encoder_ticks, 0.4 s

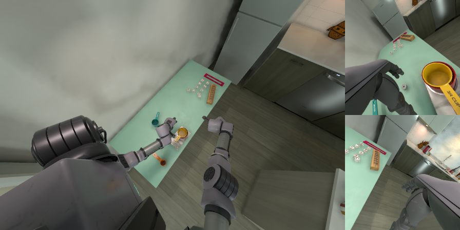R joints 48 -23 17 139 35 -141, 617 89 207, 0 0 -100, 100 0 0, 96, tips 15 -12 123, 26 105 124, 5 106 125, -16 106 122, -40 102 103. L joints -16 -3 85 -29 -38 42, 367 288 119, 0 1 -100, -90 -43 -1, 94, tips 15 8 124, 25 -101 126, 5 -101 125, -11 -40 66, -27 -38 59. Torso joints 790. Base. Camera 195 48 1030, 24 33 -92, 81 -59 0
2590,1792,2240,3635,2450,447,96,15,-12,123,26,105,124,5,106,125,-16,106,122,-40,102,103,1870,2008,3019,1713,1614,2525,94,15,8,124,25,-101,126,5,-101,125,-11,-40,66,-27,-38,59,790,0,0,2048

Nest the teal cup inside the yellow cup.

2590,1792,2240,3634,2451,447,96,15,-12,123,26,105,124,5,106,125,-16,106,122,-40,102,103,1858,2031,3000,1605,1541,2795,94,15,9,124,26,-101,126,5,-102,125,-12,-41,65,-27,-38,59,790,0,0,2048
